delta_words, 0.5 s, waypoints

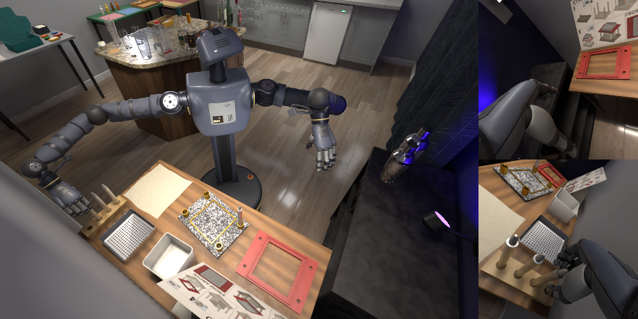R -662 793 450, 0 100 0, 85 0 -53, 36, tips 15 21 125, 21 72 125, 4 72 125, -13 73 122, -28 75 109. L 274 634 557, 0 100 0, -19 0 98, 96, tips 15 12 123, 21 -106 124, 4 -106 125, -13 -107 122, -28 -104 102. Base. Camera 950, -2 75 66, 100 2 0

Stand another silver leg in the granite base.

R right 1 away 1 close 11t500506500i500496500m500496500r500494500l500495500 B500500500
